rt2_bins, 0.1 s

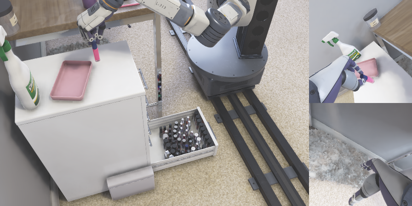R 610 -133 342, 0 0 -100, 100 0 0, 96, tips 15 -12 123, 21 106 124, 4 106 125, -13 107 122, -28 104 102. L 600 550 780, 8 2 -100, -96 -28 -8, 4, tips 15 -33 124, 16 -58 125, 7 -45 63, -10 -43 55, -22 -42 51. Base. Camera 397 1309 1376, 1 -64 -77, -100 2 -3

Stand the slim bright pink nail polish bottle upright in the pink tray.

0 128 128 128 128 128 128 0 128 128 128 128 128 128 128 128 128 128 128 128 128 128 128 141 130 126 129 128 129 255 128 128 128 128 128 128 128 128 128 128 128 128 128 128 128 128 128 128
